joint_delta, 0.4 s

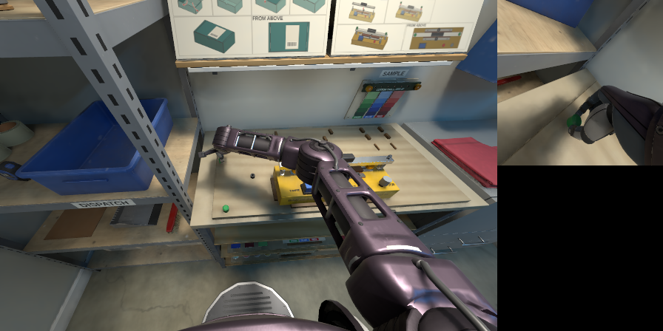R joints 77 9 -91 71 47 -60 58, 606 73 51, 0 -1 -100, 97 26 0, 8, tips 13 25 104, 14 53 106, 5 37 56, -8 33 51, -18 33 46. Torso joints 686. Base. Camera 130 -7 545, 66 -4 -75, -7 -100 0

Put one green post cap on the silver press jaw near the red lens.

R535605526631531453491492t501509498i501490497m500501497r500501498l500501498 B500500500
